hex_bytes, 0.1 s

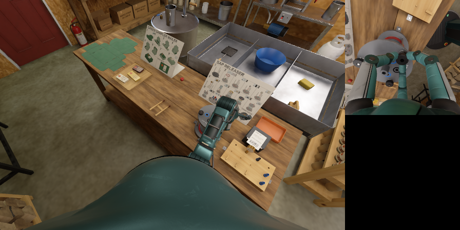R 267 685 380, 1 100 0, -77 0 -63, 22, tips 0 -20 152, 16 9 152, -17 10 152. Base. Head 1 57. Camera 900, 0 84 54, 100 0 0

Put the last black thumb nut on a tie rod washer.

800800809800800800F3D800800800800800800800800800800800800800800
